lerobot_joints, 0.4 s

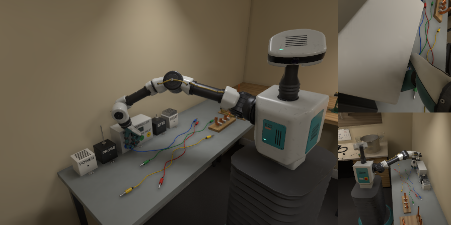R joints -45 123 53 -45 79 -32, 427 -601 48, 31 2 -95, -95 -1 -31, 6, tips 12 34 124, 25 55 126, 5 55 126, -10 43 56, -22 42 51. Torso joints 227. Base. Camera 812 316 661, -53 -74 -40, -80 60 -4
{"j1.pos": -45.0, "j2.pos": 122.5, "j3.pos": 52.7, "j4.pos": -44.6, "j5.pos": 79.3, "j6.pos": -32.3, "grip.pos": 7, "thumb_x.pos": 11.8, "thumb_y.pos": 33.7, "thumb_z.pos": 124.3, "index_x.pos": 24.9, "index_y.pos": 55.2, "index_z.pos": 126.0, "middle_x.pos": 5.0, "middle_y.pos": 54.7, "middle_z.pos": 126.0, "ring_x.pos": -10.0, "ring_y.pos": 43.3, "ring_z.pos": 55.8, "little_x.pos": -22.0, "little_y.pos": 41.9, "little_z.pos": 50.7, "t1.pos": 226.6, "forward.pos": 0.0, "left.pos": 0.0, "turn_left.pos": 0.0}

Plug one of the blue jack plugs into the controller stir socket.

{"j1.pos": -44.0, "j2.pos": 122.2, "j3.pos": 53.6, "j4.pos": -45.4, "j5.pos": 79.7, "j6.pos": -31.9, "grip.pos": 21, "thumb_x.pos": 15.1, "thumb_y.pos": 22.6, "thumb_z.pos": 124.4, "index_x.pos": 24.7, "index_y.pos": 71.3, "index_z.pos": 126.0, "middle_x.pos": 6.0, "middle_y.pos": 72.6, "middle_z.pos": 126.0, "ring_x.pos": -10.0, "ring_y.pos": 42.2, "ring_z.pos": 61.0, "little_x.pos": -21.1, "little_y.pos": 39.9, "little_z.pos": 56.9, "t1.pos": 226.6, "forward.pos": -0.1, "left.pos": 0.3, "turn_left.pos": 0.0}
